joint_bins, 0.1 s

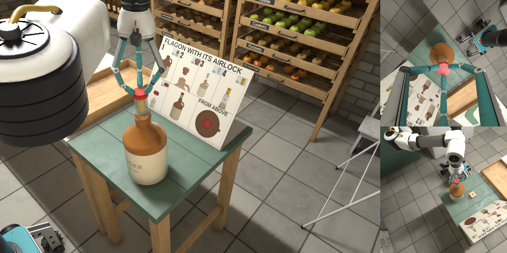R joints 74 59 -71 113 87 -97 -59, 528 -292 325, -2 5 -100, -37 93 5, 28, tips 0 -19 197, 17 11 198, -18 11 199. Torso joints 496. Base. Camera 183 -788 716, 56 51 -66, 69 -72 3

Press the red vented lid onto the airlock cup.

127 128 127 127 127 129 127 19 128 128 128 128 128 128 128 128 128 128 128 128 128
